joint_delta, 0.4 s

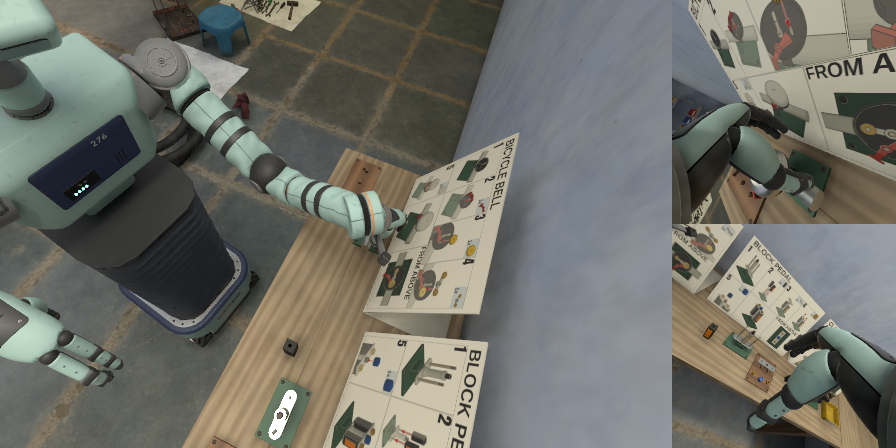R joints 118 81 -59 118 -126 117 -154, 460 -195 345, 0 0 -100, 100 0 0, 81, tips 13 -10 103, 18 89 104, 3 90 105. L joints 72 10 8 65 24 -143 118, 666 268 88, -1 1 -100, -34 -94 0, 60, tips 13 -4 104, 18 -75 105, 3 -77 105. Torso joints 176. Base. Camera 708 -102 751, -20 43 -88, 84 54 7

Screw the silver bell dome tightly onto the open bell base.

R501499500502500502502500 L403488561701513415445499t500500500i500500500m500502500 B500500499
